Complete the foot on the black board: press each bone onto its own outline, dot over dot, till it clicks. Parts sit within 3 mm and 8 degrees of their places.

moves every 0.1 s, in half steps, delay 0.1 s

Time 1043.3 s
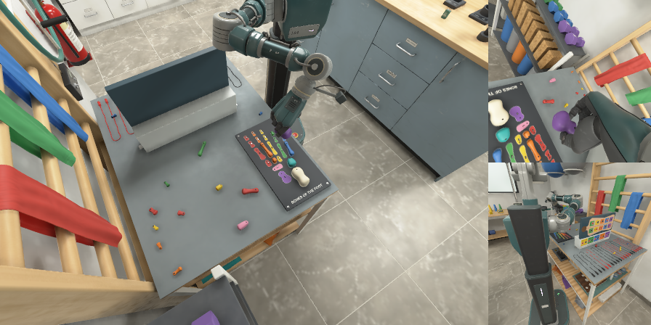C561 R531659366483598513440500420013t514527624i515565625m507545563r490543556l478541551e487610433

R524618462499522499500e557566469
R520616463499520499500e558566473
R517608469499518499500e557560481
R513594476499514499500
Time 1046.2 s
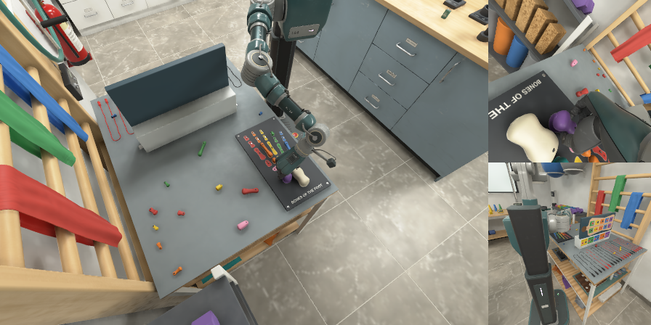C561 R538710353489599513421499438013t514527624i515566625m507545563r490543556l478541551e510640424

hold
R500502506
R500494506
R501488504e499490501
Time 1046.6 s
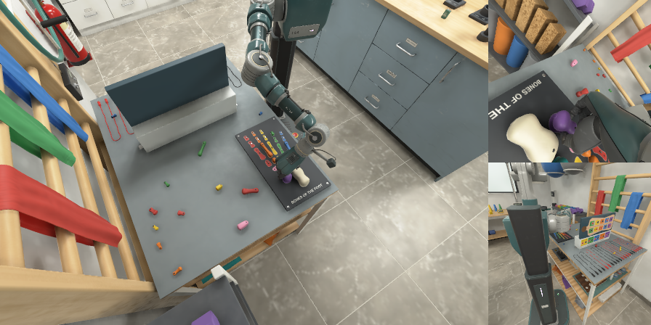C561 R538710353489599513421499438013t514527624i515566625m507545563r490543556l478541551e510640424

R501484504e504486499
R501486504e504490499
Re504500499
hold
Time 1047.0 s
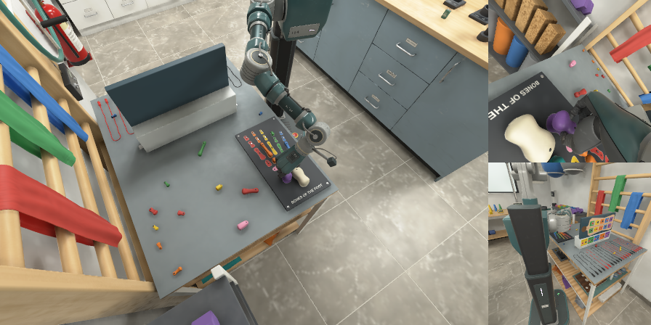C561 R538708353489599513421499438013t515527624i515566625m507545563r490543556l478541551e510637424

hold
R504500501499496501500
R506504500497494500500
R504506501
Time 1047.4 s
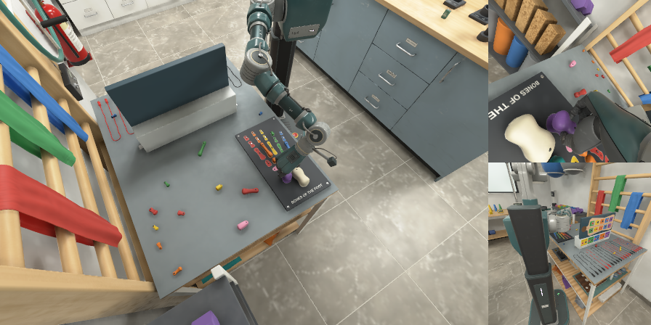C561 R538708353488599512423499437013t515527624i515566625m507545563r490543556l478541551e510638424

R503504503
R501504504
R499508504
R499508504
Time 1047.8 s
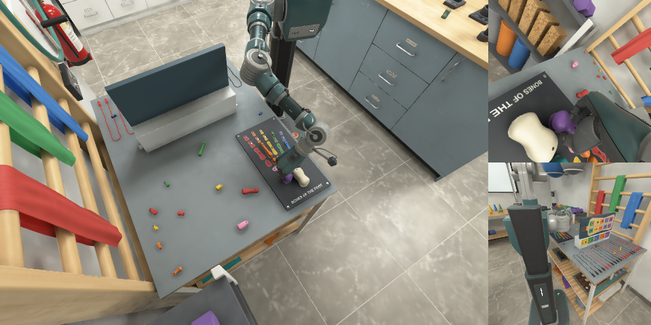C561 R538709353489599512423499436013t515527624i515566625m507545563r490543556l478541551e509638424

R500506503
hold
hold
Rt501513497i502487496
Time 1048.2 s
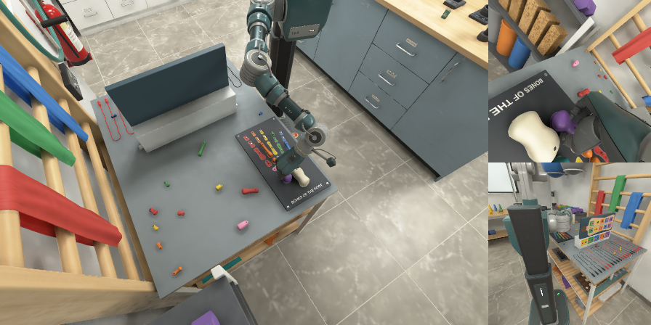C561 R538711353489599512423499436013t515527624i515566625m507545563r490543556l478541551e509639424

Rt501504499i501496499
Rt500499500i500501500
Rt500499500i500501500
Rt500499500i500502500
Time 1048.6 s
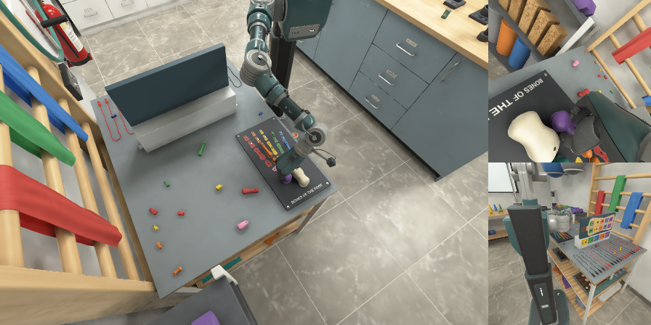C561 R538711353489599512423499436016t515525624i515567625m507545563r490543556l478541551e509639424

Rt500499500
R503498503
R503488503
R503476503
R501466501i500501500m500499505r500500503l501498502
R501466501499500499500t500502500i500498500m499499511r500497510l501498509
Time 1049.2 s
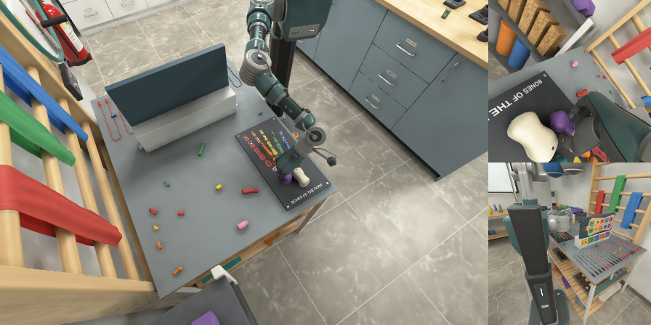C561 R538708353489599512423499436017t515524624i515568625m507545563r490543556l478541551e508637424

R501480501487500490500t500504500i500495500
R501496499479500481500m500500506
R500500500486500486500t500504500i500495500r500500502
Rt500503500i500495500
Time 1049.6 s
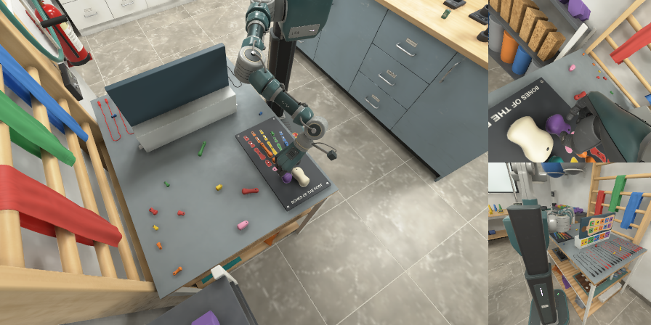C561 R539705353496600504423499436012t515527624i515565625m506543573r490540566l479539560e503636425

R506500503499500499500t500503500i500495500
Rt500503500i501495500
Rt500503500i501495500
Rt500504500i501495500
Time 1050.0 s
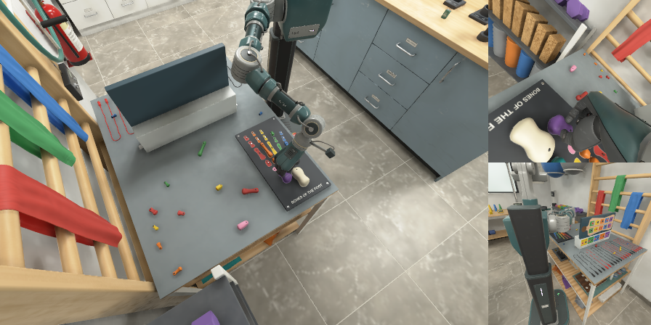C561 R539705352499600501423500436005t515531624i516559626m507543574r490540566l479539560e501636425

Rt500504500i500495500
Rt500504500i500495500
R500504503t500504500i501495499
R500510503t500504500i500499499
